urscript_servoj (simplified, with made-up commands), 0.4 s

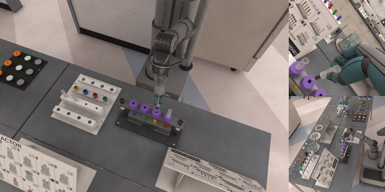R joints 80 -27 65 76 37 79 -16, 445 125 305, 0 0 -100, 98 18 0, 10, tips 14 30 105, 19 53 104, 3 51 103. Torso joints 377. Base. Camera 830 205 990, -47 -17 -86, -38 93 2
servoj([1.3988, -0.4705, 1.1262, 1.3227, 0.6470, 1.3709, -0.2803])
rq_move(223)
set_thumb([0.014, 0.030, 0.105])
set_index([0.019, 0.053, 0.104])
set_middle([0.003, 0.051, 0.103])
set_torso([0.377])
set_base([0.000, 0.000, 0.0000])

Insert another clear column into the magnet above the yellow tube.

servoj([1.4075, -0.4571, 1.1439, 1.3395, 0.6466, 1.3806, -0.2787])
rq_move(255)
set_thumb([0.014, 0.035, 0.103])
set_index([0.019, 0.050, 0.103])
set_middle([0.003, 0.049, 0.102])
